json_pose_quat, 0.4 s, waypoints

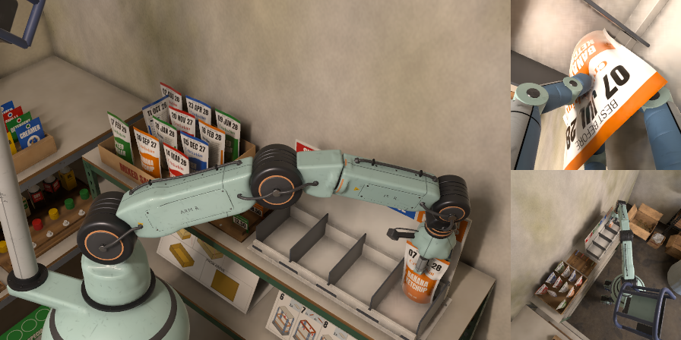R 229 -651 127, 16 4 -99, 95 -29 14, 9, tips 0 -13 147, 9 7 147, -11 5 147. Base. Camera -719 -572 1146, 72 26 -64, 33 -94 -1
{"arm": {"position": [0.229, -0.651, 0.127], "rotation": [0.032, 0.800, 0.595, 0.078], "gripper": 0.009, "thumb": [0.000, -0.013, 0.147], "index": [0.009, 0.007, 0.147], "middle": [-0.011, 0.005, 0.147]}, "base": [0.000, 0.000, 0.000]}

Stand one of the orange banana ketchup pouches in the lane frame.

{"arm": {"position": [0.229, -0.651, 0.124], "rotation": [0.034, 0.803, 0.590, 0.077], "gripper": 0.000, "thumb": [0.000, -0.006, 0.144], "index": [0.001, 0.001, 0.143], "middle": [-0.001, 0.001, 0.142]}, "base": [0.000, 0.000, 0.001]}
